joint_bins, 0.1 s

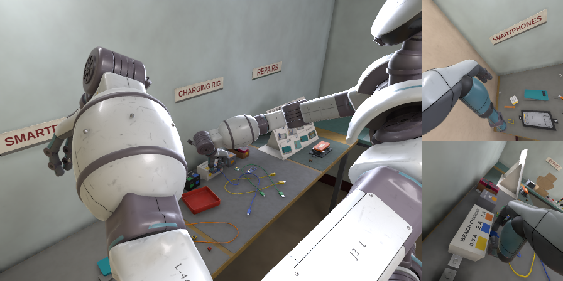R joints 65 39 -76 79 44 -110 150, 675 -362 41, 3 -6 -100, -35 -94 4, 5, tips 22 40 133, 27 75 136, 9 56 79. L joints 68 70 -36 117 63 -91 45, 621 414 488, -1 0 -100, -99 -17 1, 119, tips 22 14 152, 30 -130 154, 6 -130 154. Torso joints 558. Base. Camera 137 771 825, 41 -80 -44, -89 -46 0

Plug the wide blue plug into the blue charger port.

127 129 129 130 130 126 129 21 129 125 128 128 131 128 128 128 128 128 128 128 128 128 128 128 255 128 128 128 128 128 128 128 128 128 128 128 128 128
